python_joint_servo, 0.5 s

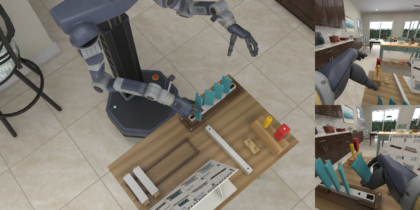R joints 14 8 -42 98 10 -36 40, 511 57 177, 25 66 -71, 95 -5 29, 29, tips 15 17 125, 15 77 125, 6 45 63, -10 43 56, -22 42 51. L joints 94 34 -66 120 53 -53 30, 499 323 362, 63 -46 -63, -77 -45 -44, 96, tips 15 12 123, 21 -106 124, 4 -106 125, -13 -107 122, -28 -104 102. Torso joints 611. Base. Camera 1029 -437 1779, -37 20 -91, 62 78 -8
right.servo_j([0.238, 0.136, -0.740, 1.705, 0.166, -0.633, 0.695])
right.gripper.move(0.029)
right.move_thumb(0.015, 0.017, 0.125)
right.move_index(0.015, 0.077, 0.125)
right.move_middle(0.006, 0.045, 0.063)
right.move_ring(-0.010, 0.043, 0.056)
right.move_little(-0.022, 0.042, 0.051)
left.servo_j([1.638, 0.589, -1.144, 2.093, 0.930, -0.917, 0.528])
left.gripper.move(0.096)
left.move_thumb(0.015, 0.012, 0.123)
left.move_index(0.021, -0.106, 0.124)
left.move_middle(0.004, -0.106, 0.125)
left.move_ring(-0.013, -0.107, 0.122)
left.move_little(-0.028, -0.104, 0.102)
torso.move(0.611)
base.move(0.000, 0.000, 0.000)

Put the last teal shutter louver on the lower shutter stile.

right.servo_j([0.032, 0.102, -0.693, 1.680, -0.278, -0.639, 1.456])
right.gripper.move(0.014)
right.move_thumb(0.015, 0.030, 0.123)
right.move_index(0.016, 0.063, 0.123)
right.move_middle(0.006, 0.044, 0.063)
right.move_little(-0.021, 0.041, 0.051)
